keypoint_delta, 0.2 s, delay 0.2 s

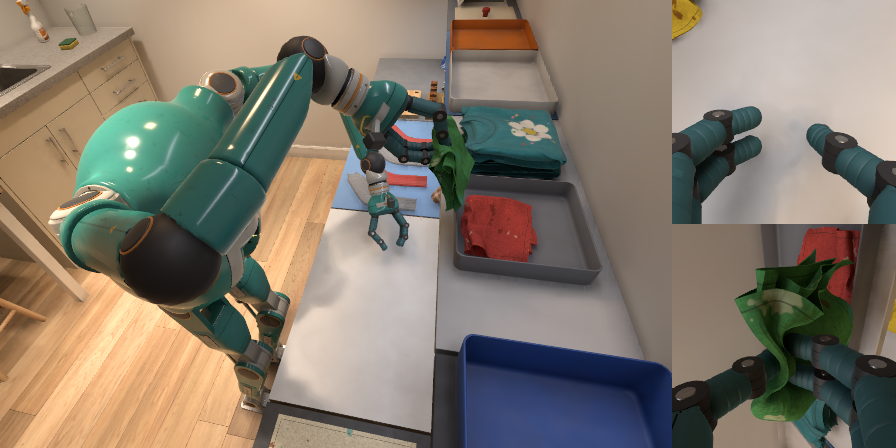R 136 337 491, 83 56 -4, -55 82 12, 0, tips 0 -8 143, 12 7 144, -12 8 144. L 103 824 723, 19 73 -66, -96 0 -27, 31, tips 0 25 146, 12 -23 146, -12 -23 147. Base. Camera 877, -5 71 70, 100 7 0

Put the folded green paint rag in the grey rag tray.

R546494483503492499505493499t500522487i500482491m500483491 L500500500505499501496499499t500500500i500500500m500499500
